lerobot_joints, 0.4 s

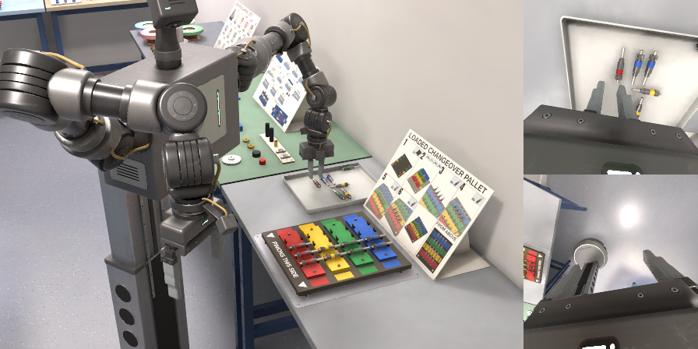R joints -26 135 30 107 -73 36 134, 451 -446 462, 0 0 -100, 0 -100 0, 110. L joints 66 100 -121 112 -37 -14 49, 162 592 64, 0 -1 -100, 71 70 -1, 24. Torso joints 929. Base. Camera 977 -1086 1107, -46 74 -49, 85 52 -1
{"right_j1.pos": -25.8, "right_j2.pos": 134.6, "right_j3.pos": 29.5, "right_j4.pos": 106.6, "right_j5.pos": -72.7, "right_j6.pos": 36.0, "right_j7.pos": 133.8, "right_grip.pos": 100, "left_j1.pos": 65.6, "left_j2.pos": 99.8, "left_j3.pos": -120.5, "left_j4.pos": 112.3, "left_j5.pos": -36.8, "left_j6.pos": -13.7, "left_j7.pos": 48.8, "left_grip.pos": 22, "t1.pos": 928.8, "forward.pos": 0.0, "left.pos": 0.0, "turn_left.pos": 0.0}

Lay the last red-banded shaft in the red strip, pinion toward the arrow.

{"right_j1.pos": -25.8, "right_j2.pos": 134.3, "right_j3.pos": 29.6, "right_j4.pos": 106.8, "right_j5.pos": -72.8, "right_j6.pos": 35.7, "right_j7.pos": 133.8, "right_grip.pos": 100, "left_j1.pos": 64.1, "left_j2.pos": 97.8, "left_j3.pos": -125.1, "left_j4.pos": 105.5, "left_j5.pos": -29.9, "left_j6.pos": -10.3, "left_j7.pos": 51.6, "left_grip.pos": 22, "t1.pos": 929.5, "forward.pos": 0.0, "left.pos": 0.1, "turn_left.pos": 0.0}
